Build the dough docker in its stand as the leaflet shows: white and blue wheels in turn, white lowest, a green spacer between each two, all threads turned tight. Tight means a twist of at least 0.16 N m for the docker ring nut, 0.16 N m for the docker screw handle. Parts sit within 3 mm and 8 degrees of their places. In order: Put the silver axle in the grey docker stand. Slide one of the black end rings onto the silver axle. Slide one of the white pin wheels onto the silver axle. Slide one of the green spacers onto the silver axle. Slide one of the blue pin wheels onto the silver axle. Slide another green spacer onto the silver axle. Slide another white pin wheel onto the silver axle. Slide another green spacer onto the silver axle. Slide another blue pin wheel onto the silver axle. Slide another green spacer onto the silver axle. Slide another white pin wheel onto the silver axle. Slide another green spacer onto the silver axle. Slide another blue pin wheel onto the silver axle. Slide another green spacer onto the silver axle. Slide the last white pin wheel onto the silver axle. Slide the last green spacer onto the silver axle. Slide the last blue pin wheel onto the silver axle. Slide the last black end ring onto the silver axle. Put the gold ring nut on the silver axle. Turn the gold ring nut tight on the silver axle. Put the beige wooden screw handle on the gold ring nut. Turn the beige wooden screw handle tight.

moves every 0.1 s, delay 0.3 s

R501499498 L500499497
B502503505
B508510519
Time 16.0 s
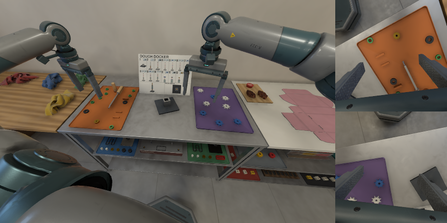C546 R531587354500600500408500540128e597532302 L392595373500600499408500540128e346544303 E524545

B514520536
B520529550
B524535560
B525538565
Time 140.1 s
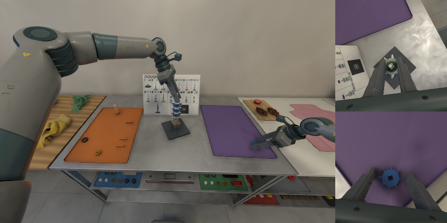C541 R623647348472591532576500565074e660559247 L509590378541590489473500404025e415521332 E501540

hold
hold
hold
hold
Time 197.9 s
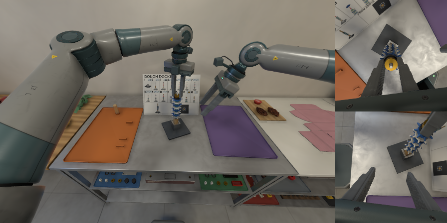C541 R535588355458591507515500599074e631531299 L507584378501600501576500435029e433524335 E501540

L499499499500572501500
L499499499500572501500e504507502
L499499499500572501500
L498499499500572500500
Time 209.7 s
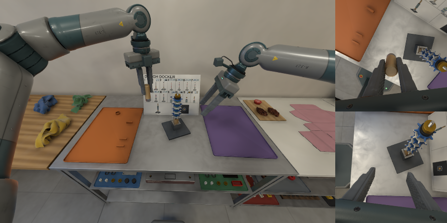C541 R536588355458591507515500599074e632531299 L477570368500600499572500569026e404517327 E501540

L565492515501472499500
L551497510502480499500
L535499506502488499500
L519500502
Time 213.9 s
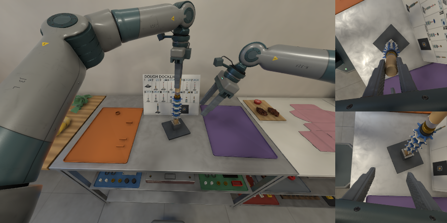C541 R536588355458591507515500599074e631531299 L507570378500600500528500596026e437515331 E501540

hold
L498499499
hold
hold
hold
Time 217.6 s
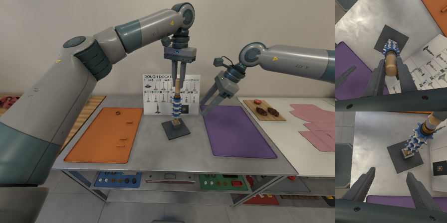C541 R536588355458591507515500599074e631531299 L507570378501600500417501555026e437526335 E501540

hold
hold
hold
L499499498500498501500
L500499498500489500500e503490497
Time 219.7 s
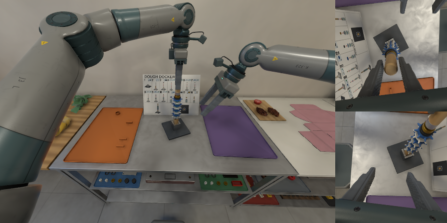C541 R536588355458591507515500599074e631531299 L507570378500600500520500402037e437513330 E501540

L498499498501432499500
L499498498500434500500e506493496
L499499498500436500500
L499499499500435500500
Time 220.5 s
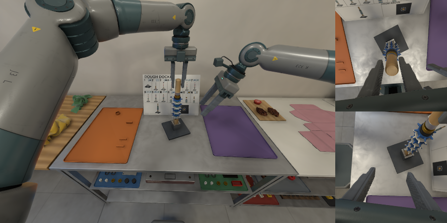C541 R536588355458591507515500599074e631531299 L507570378500600500597500524037e439505326 E501540

L498499499500432500500
L499499499500441500500e512490492
L499499499500453499500
L499499498500470500500
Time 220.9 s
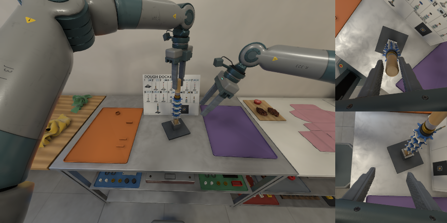C541 R536588355458591507515500599074e631531299 L507570378500600501549499587037e441501324 E501540

L498499498500485500500
hold
hold
L499499499
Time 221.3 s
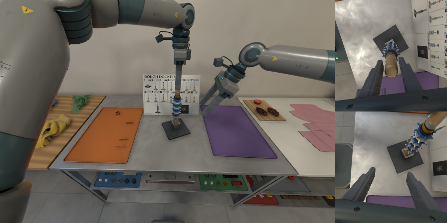C541 R536588355458591507515500599074e631531299 L507570378500600500498500600037e443498322 E501540

hold
hold
L499499498500500500482
hold
hold
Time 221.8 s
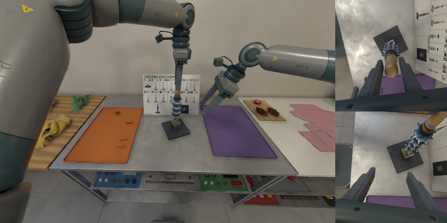C541 R535588355458591507515500599074e631531299 L507570378500600500496500600037e443498321 E501540

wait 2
L498499499500500500492
L498499499500504500500
L499499499500515500500
L499499499500529500500
L499499499500546500500
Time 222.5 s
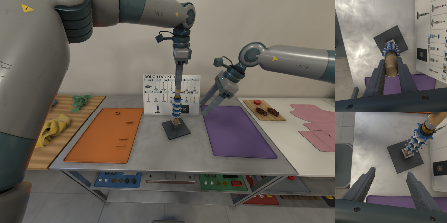C541 R536588355458591507515500599074e631531299 L507570378500600500496500600026e443498322 E501540

L498499498500559500500
L498499498500566500500
L498499498500568500500
L499499498500568500500
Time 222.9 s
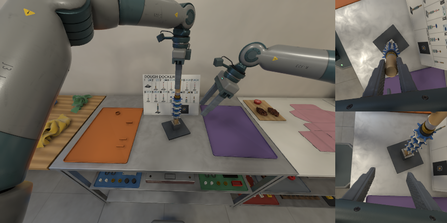C541 R535588355458591507515500599074e631531299 L507570378500600500534500594026e441501324 E501540

L499499498500568500500
L499499498499569501500e501516508
L498499499499569501500
L498499499500569501500
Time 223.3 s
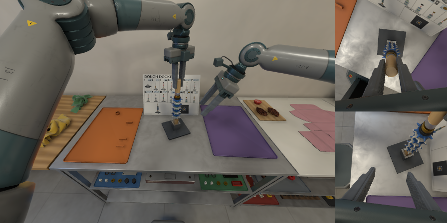C541 R535588355458591507515500599074e631531299 L507570378500600501592499540026e438506327 E501540

L498499498500568501500
L498499498500568501500
L498499498500569501500
L498499499500569501500
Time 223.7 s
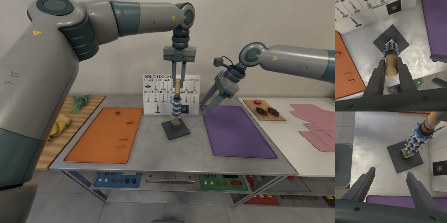C541 R535588355458591507515500599074e631531299 L507570378501600501592500460026e436510329 E501540

L498499499500569502500
L498499499500568502500e505510503
L498499498501569502500
L498499498501569501500
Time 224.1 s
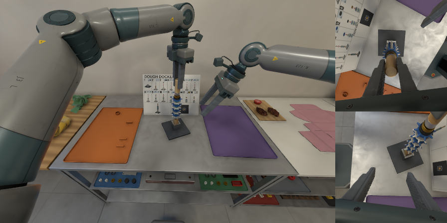C541 R535588355458591507515500599074e631531299 L507570378501600500533500406026e436515331 E501540

L497499499501569501500
L498499499501568501500
L498499499501568501500
L499499499501569501500
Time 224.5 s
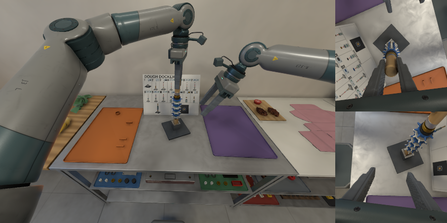C541 R535588355458591507515500599074e631531299 L507570378501600500454501411026e435518333 E501540

L499499499501569501500
L499499499501569501500
L498499499501565501500
L498499499501554501500
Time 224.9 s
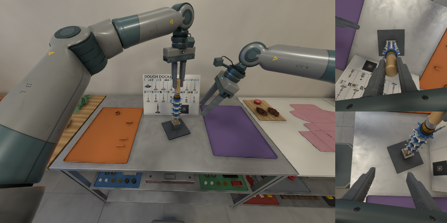C541 R536588355458591507515500599074e631531299 L507570378501600499404501473026e436522334 E501540

L498499499501539500500
L498499499501522500500
hold
hold
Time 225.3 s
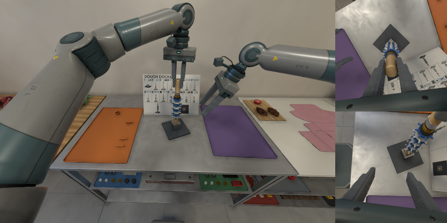C541 R536588355458591507515500599074e631531299 L507570378501600499410501544026e436524335 E501540

hold
hold
L499499499501500500511
hold
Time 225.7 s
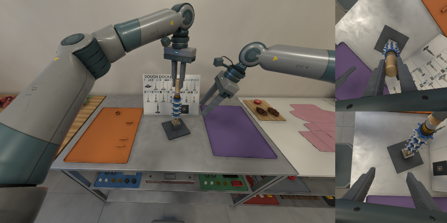C541 R536588355458591507515500599074e631531299 L507570378501600500417501555026e436525335 E501540

hold
hold
L499499499500496500500
L499499499500485500500e502496498
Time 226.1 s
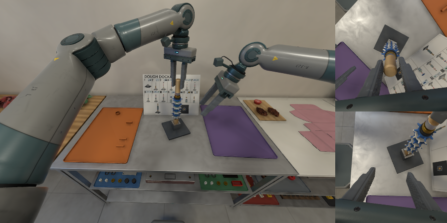C541 R536588355458591507515500599074e631531299 L507570378501600500417500555037e436524335 E501540

L499499498500471500500
L499499498500454500500
L498499498500441500500
L498499499500434500500
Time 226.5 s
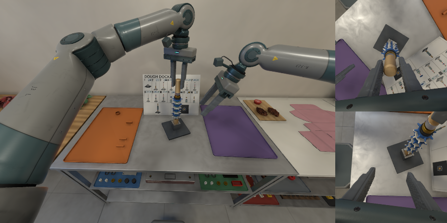C541 R536588355458591507515500599074e631531299 L507570378500600500409500542037e436523334 E501540

L498499499500432499500
L499499499500432499500
L499499498500432499500
L499499498500431500500
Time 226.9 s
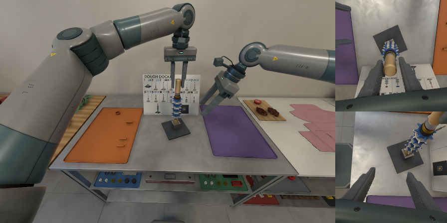C541 R536588355458591507515500599074e631531299 L507570378500600500404500471037e436521334 E501540

L499499498500431500500e504490496
L499499499500431500500
L498498499501431499500
L499499499501432499500
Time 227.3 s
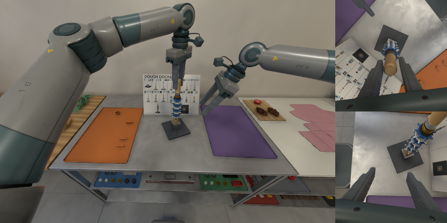C541 R536588355458591507515500599074e631531299 L507571378500600500456500410037e436518333 E501540

L498499498501432499500
L499499499500432499500
L499499498500431499500
L499499499500431500500e506488493
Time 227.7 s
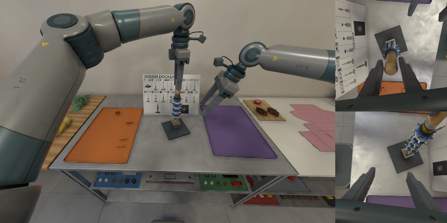C541 R536588355458591507515500599074e631531299 L507571378500600501536500407037e436514331 E501540

L499499498500431500500
L499499499500431500500
L499498499500431499500
L498499499501432499500
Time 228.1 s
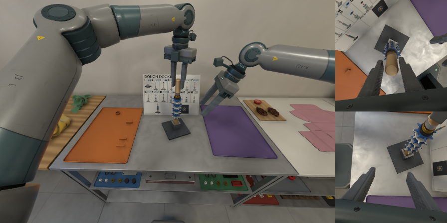C541 R536588355458591507515500599074e631531299 L507571378500600500593500463037e437510329 E501540

L498499498501432500500
L498499498500432500500
L499499498500431500500
L499499499500431499500e511487492
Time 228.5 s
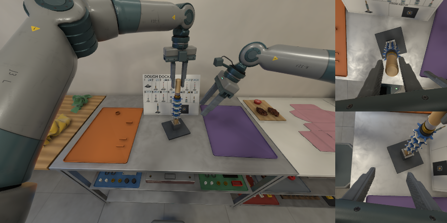C541 R536588355458591507515500599074e631531299 L507571378500600500590500543037e438505326 E501540

L499499499500435499500
L498499499500446500500
L498499498500461500500
L499499499500478500500
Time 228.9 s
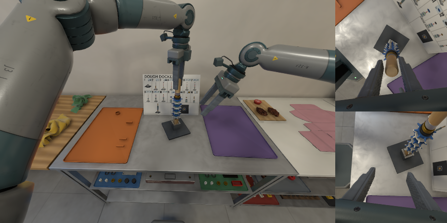C541 R536588355458591507515500599074e631531299 L507571378500600500531500595037e441500323 E501540

hold
hold
hold
L498499498500500500482
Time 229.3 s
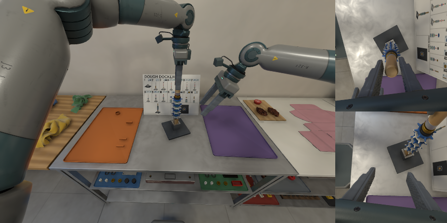C541 R535588355458591507515500599074e631531299 L507570379500600500496500600037e442498322 E501540

hold
hold
hold
hold
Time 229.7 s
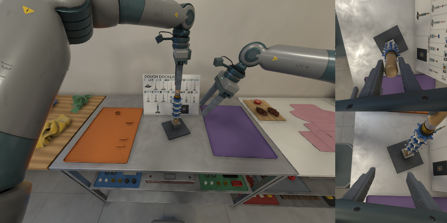C541 R535588355458591507515500599074e631531299 L507570378500600500496500600026e442498322 E501540

L499499499500500500492
L499499499500501500500
L499499499500509500500
L499499498501521500500
L499499498501539500500
L498499498500554500500
L498499499500563500500
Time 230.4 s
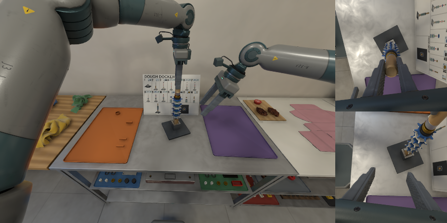C541 R535588355458591507515500599074e631531299 L507570378500600500502500600026e442499322 E501540

L498499499500567500500
L499499499500568500500
L499499498500568500500
L499499498500568501500
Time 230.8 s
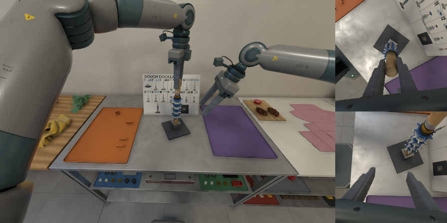C541 R535588355458591507515500599074e631531299 L507570378500600501560499580026e439503325 E501540

L498499498500569501500
L498499498500569501500e501514507
L498499499500569501500
L498499499500569501500
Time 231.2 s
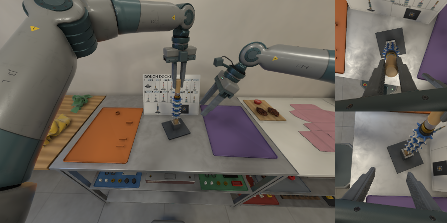C541 R536588355458591507515500599074e631531299 L507571378500600501599499511026e437508328 E501540

L498499499500569501500
L498499499500568501500
L498499498500568501500
L498499498500569501500
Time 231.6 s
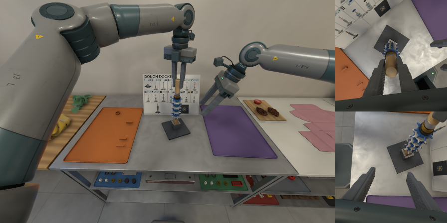C541 R535588355458591507515500599074e631531299 L507571378501600501575500434026e436513330 E501540

L498499498501569501500
L498499499501569502500e505508503
L498499499501569502500
L498499499501568502500
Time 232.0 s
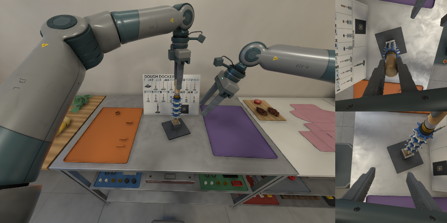C541 R535588355458591507515500599074e631531299 L507571378501600500503500400026e435517332 E501540

L498499499501568501500
L498499499501569501500
L498499499501569501500
L498499499501569501500
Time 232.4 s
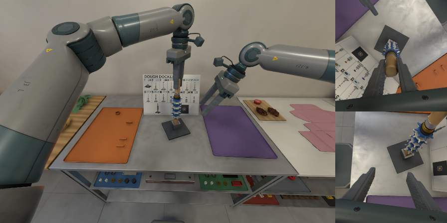C541 R535588355458591507515500599074e631531299 L507571378501600500429500429026e436520333 E501540

L499499499501568501500
L499499499501560501500
L499499499501548501500
L498499499501530500500
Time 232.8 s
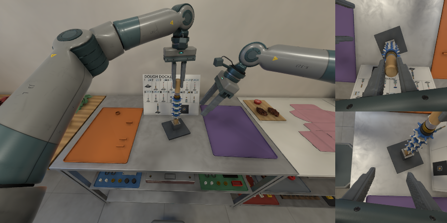C541 R536588355458591507515500599074e631531299 L507571378501600499400501504026e436523334 E501540

L498498499501515500500
hold
hold
hold
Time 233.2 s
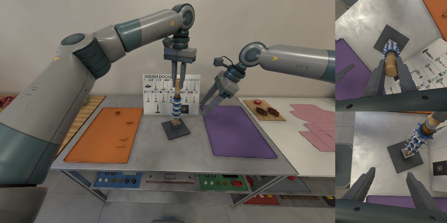C541 R536588355458591507515500599074e631531299 L507571378500600499416501554026e436525335 E501540

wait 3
L499498499
hold
hold
L499498499501500500511
hold
hold
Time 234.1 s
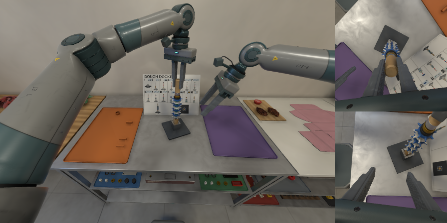C541 R536588355458591507515500599074e631531299 L507571378500600499417501556026e436525335 E501540

hold
L499499499501496500500
L499499499500485500500
L499499499500471500500
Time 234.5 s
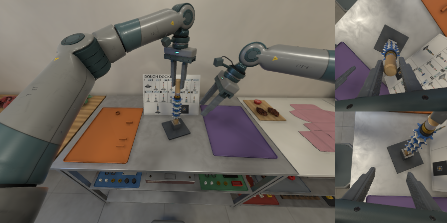C541 R536588355458591507515500599074e631531299 L507571378500600500417500556037e436524335 E501540

L499499498500454500500e503495498
L499499498500441500500
L498499498500434499500
L498499498500432499500
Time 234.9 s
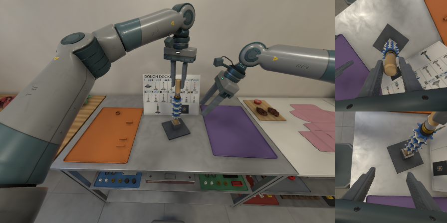C541 R536588355458591507515500599074e631531299 L507571378500600500404500529037e437523334 E501540

L498499499500432499500
L499499499500431499500e503491497
L499499499500431500500
L499499498500431500500
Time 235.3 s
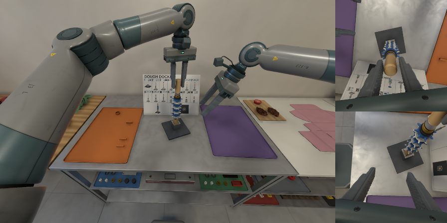C541 R536588355458591507515500599074e631531299 L507570378500600500412500452037e436521334 E501540

L499499498500432499500
L498499499501432499500
L498499499501431499500
L498499499500431500500
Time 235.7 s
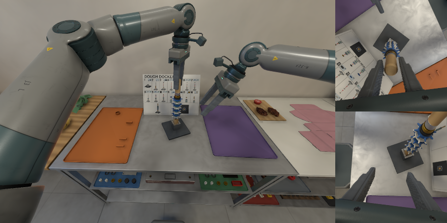C541 R536588355458591507515500599074e631531299 L507570378500600500476500403037e437517332 E501540

L499499498500431499500e505488495
L499499499500432499500
L499498498500432499500
L499499498500431500500
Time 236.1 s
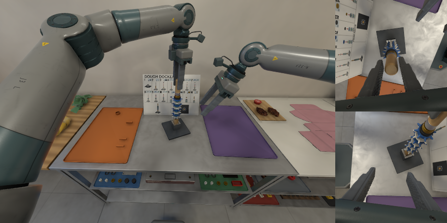C541 R536588355458591507515500599074e631531299 L507571378500600500555500416037e437514331 E501540

L499499498500431500500
L499499499500431500500
L499499499500432500500
L498499499501432500500
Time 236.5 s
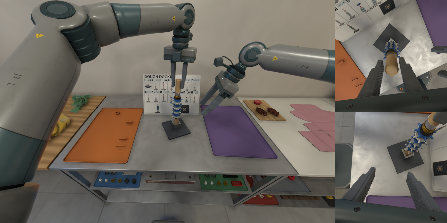C541 R536588355458591507515500599074e631531299 L507570378500600500599500483037e438509329 E501540

L498499499501431500500
L498499498501431499500e507487493
L499498498500431499500
L499499498500436499500
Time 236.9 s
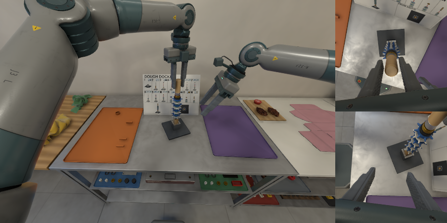C541 R536588355458591507515500599074e631531299 L507571378500600500580500560037e439505326 E501540

L499499499500446500500
L499499499500461500500
L499499499500478500500
hold
